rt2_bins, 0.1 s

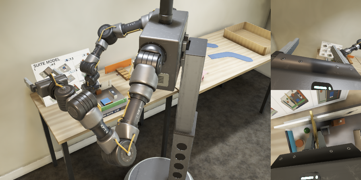R 552 -117 886, 32 -28 -90, -65 -76 1, 15. L 465 442 1406, 82 -56 -7, -57 -82 -6, 110. Base. Camera -134 1226 2022, 21 -77 -60, -97 -26 1

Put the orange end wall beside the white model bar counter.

0 128 128 136 128 128 128 221 128 128 128 128 128 128 0 128 128 128
